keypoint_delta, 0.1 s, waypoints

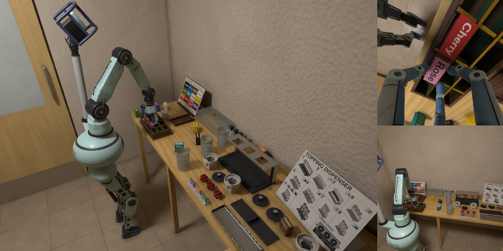R -333 1052 1769, -1 100 -7, 89 4 45, 41, tips 0 -34 147, 21 13 145, -23 13 146. Base. Camera 1130, -2 53 85, 100 5 0

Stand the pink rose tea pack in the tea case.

R499468514497501498505501501t500500500i503501500m498501500 B499500500
